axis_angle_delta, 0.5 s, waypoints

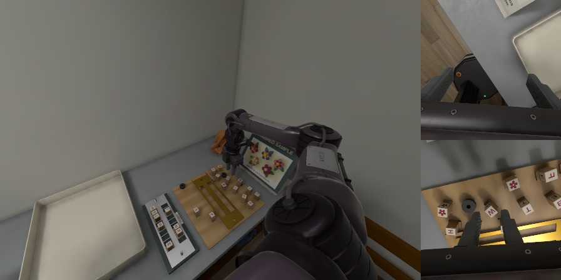R 404 -553 90, 0 0 -100, -94 35 0, 30. L 444 266 293, 0 0 -100, 67 -75 0, 110. Base. Camera 112 -68 667, 54 -61 -58, -75 -66 0

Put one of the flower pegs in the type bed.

right position: 5.2 -1.5 0.0; rotation: 0.00 0.00 1.00 46.3
left position: 0.0 0.0 0.0; rotation: -0.75 0.67 -0.03 0.1
base: 0.0 0.0 0.0
